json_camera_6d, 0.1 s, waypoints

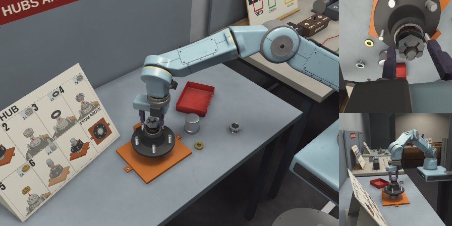R -31 27 1038, 1 73 69, -97 -17 19, 50. Base. Camera 1755, 0 -72 -69
{"arm": {"position": [-0.031, 0.027, 1.038], "rotation": [-0.253, 0.664, -0.704, -0.967, -0.168, 0.189], "gripper": 0.050}, "base": [0.000, 0.000, 0.000]}

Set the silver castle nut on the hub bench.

{"arm": {"position": [-0.041, 0.038, 1.027], "rotation": [-0.796, 0.419, -0.437, -0.605, -0.543, 0.582], "gripper": 0.050}, "base": [0.000, 0.000, 0.000]}
